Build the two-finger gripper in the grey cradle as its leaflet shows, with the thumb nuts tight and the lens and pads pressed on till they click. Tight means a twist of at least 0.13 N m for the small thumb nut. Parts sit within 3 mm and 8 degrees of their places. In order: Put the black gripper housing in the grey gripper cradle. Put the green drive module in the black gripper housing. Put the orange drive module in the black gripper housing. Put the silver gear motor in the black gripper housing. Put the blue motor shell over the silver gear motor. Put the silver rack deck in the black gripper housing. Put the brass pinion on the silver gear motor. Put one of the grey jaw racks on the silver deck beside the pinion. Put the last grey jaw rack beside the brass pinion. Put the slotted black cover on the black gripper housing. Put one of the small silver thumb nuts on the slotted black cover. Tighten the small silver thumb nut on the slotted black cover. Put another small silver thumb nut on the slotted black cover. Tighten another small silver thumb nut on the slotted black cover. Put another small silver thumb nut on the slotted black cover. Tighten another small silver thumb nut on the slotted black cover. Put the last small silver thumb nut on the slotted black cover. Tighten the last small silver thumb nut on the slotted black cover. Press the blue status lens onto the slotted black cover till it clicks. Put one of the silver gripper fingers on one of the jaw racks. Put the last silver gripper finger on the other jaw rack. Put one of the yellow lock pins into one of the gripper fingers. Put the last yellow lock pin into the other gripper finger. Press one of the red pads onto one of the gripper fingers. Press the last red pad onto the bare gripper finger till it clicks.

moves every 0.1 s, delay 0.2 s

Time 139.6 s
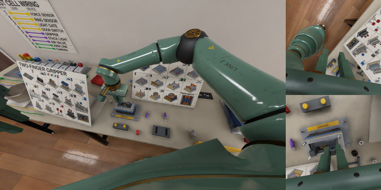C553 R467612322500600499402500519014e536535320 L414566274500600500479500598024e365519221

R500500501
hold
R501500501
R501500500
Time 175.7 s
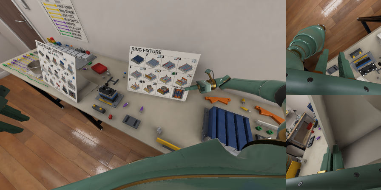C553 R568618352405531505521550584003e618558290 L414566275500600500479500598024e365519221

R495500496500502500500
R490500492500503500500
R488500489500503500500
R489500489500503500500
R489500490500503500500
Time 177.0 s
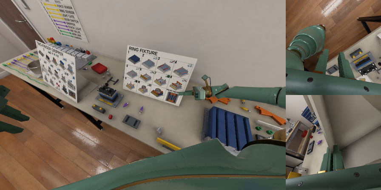C553 R556618342407531519533550580003e626553280 L414566275500600500479500598024e365519221

R489499490500502500500
R494499494
hold
hold
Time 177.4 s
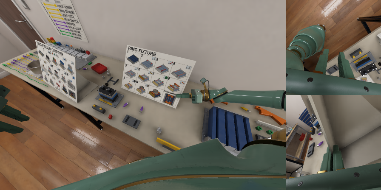C553 R551618338408531525538550578003e628551277 L414566275500600500479500598024e365519221

hold
R499500499500500499531 L486500501501497499500
R502499498 L470499503502494499504
R512495496 L458499505503492498500
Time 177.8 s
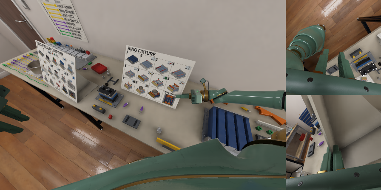C553 R551618337408531524537550578003e628551277 L414566275500600500479500598024e365519221

R524491493 L452499506503491498500
R530490492 L450499506503490498500
R528489493500499500500 L449499506504490499500
R517485495502496494500 L448499507504490499500
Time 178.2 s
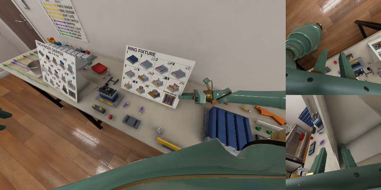C553 R556616336408532524538550578034e630548274 L397566277504600504468498595028e363528212

R506481497505494488500 L448499507503490498500
R500479497506493485500 L447499507503490499500
R499479496506493484500 L447499506504490499500
R498479494505492484500 L448499506504490499500
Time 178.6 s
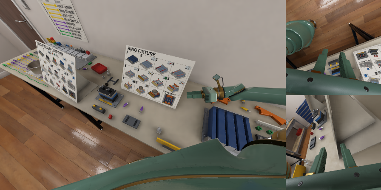C553 R564609333411539521538544581034e632542269 L374566280507599509454495589028e363533206

R497479492504490484500 L448499507504490499504
R496480491503489485500 L448499508504490499500
R495482490503489485500 L448499508504490498500
R494482488503489485500 L450498507504490498500e501487517
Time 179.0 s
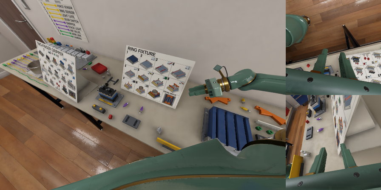C553 R563600331420559515537528589034e634535264 L352566283508598516441492580032e363533207

R494482487503488485500 L452498506503491499500
R495482487503488485500 L460498505503492500500
R494482487502489485500 L470500505503494500503
R494481487502489485500 L483499503502496501500
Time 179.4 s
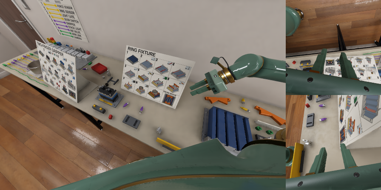C553 R561592326434575505526516595034e634533263 L330565286510597521430491571032e363528214

R495481488503489485500 L495499501500499501495
R495481488503488485500 L500499500500500501500
R495481487503488485500
R495481488503489485500
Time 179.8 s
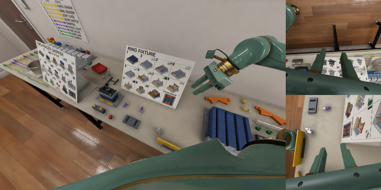C553 R559584320453588500513507599034e633534266 L322565287509597524426490566035e363526219

R494481488502489485500e487510531
R494480488502488484500e485506534
R495480488502488484500
R495481488502488485500
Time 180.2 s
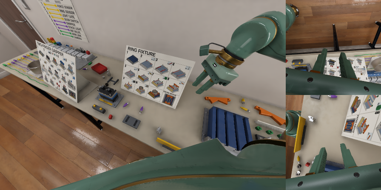C553 R556576315475597498498501600034e629539277 L322565287508597524426490566030e363527219

R495482489502489487500
R497489492501493491500
hold
hold
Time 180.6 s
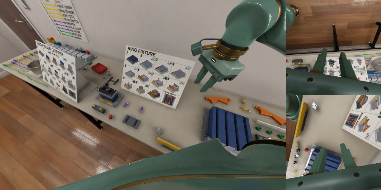C553 R554567310497600500481499598034e622537290 L322565287508597524426489566030e363526219

hold
R500499500
hold
B500500498
